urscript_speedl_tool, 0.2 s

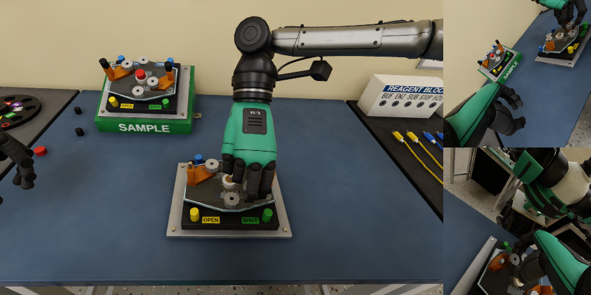R 69 298 229, 0 100 -3, -3 -3 -100, 23, tips 14 28 124, 24 66 125, 6 66 125, -10 42 58, -22 40 53. L -287 269 183, 0 100 0, -41 0 -91, 21, tips 15 -28 125, 24 -65 126, 6 -64 126, -10 -40 66, -22 -39 60. Base. Head -16 32. Camera 378, 4 69 73, 100 -5 0

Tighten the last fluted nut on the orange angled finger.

speedl(in_tool([-0.003, -0.004, -0.003, 0.01, 0.07, -2.21]), a=5) # right
rq_move(187) # right
set_thumb([-0.001, -0.006, -0.004]) # right
set_index([0.000, 0.014, 0.001]) # right
set_middle([0.000, 0.007, 0.001]) # right
set_ring([0.000, 0.000, 0.000]) # right
set_little([0.000, 0.000, 0.000]) # right
speedl(in_tool([0.000, 0.000, 0.000, 0.00, 0.00, 0.00]), a=5) # left
rq_move(198) # left
set_thumb([0.000, 0.000, 0.000]) # left
set_index([0.000, 0.000, 0.000]) # left
set_middle([0.000, 0.000, 0.000]) # left
set_ring([0.000, 0.000, 0.000]) # left
set_little([0.000, 0.000, 0.000]) # left
set_base([0.000, 0.000, 0.00])
set_head([0.00, 0.00])
